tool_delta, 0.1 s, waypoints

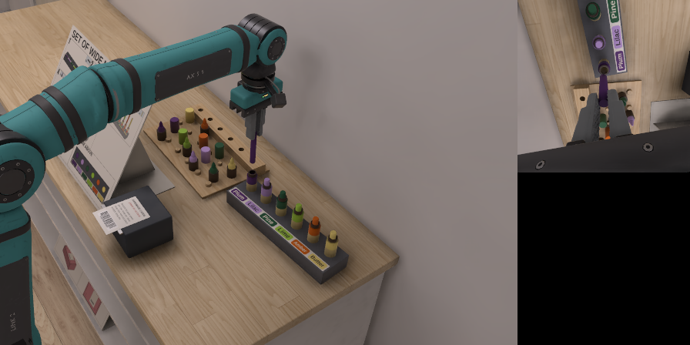R 27 766 1032, -1 100 1, -73 0 -69, 12. Base. Camera 971, 3 65 76, 100 -5 0

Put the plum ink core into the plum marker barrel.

R504502506500501500498 B500500500
